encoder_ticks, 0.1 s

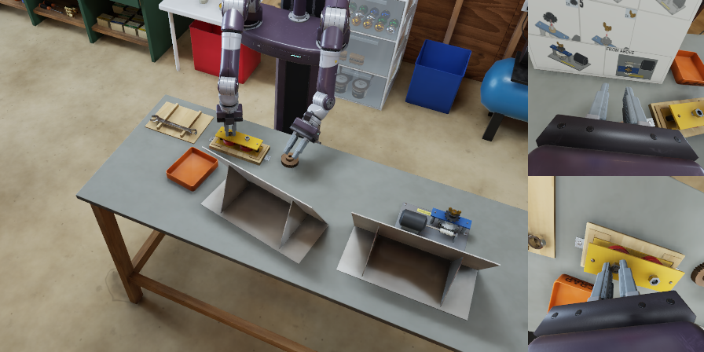R joints -17 50 19 69 0 41 -10, 529 -44 79, 1 0 -100, -47 88 0, 16. L joints 14 12 81 60 -46 -35 -157, 574 223 120, 80 -22 -56, -27 -96 0, 28. Torso joints 786. Base. Camera 1766 626 1452, -60 -26 -76, -40 92 1
1851,2618,2269,2836,2045,2511,1932,16,2208,2189,2969,2728,1525,1653,258,28,786,0,0,2048

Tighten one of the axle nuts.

1852,2618,2270,2835,2050,2511,2214,0,2208,2189,2969,2728,1525,1653,258,28,786,0,0,2048
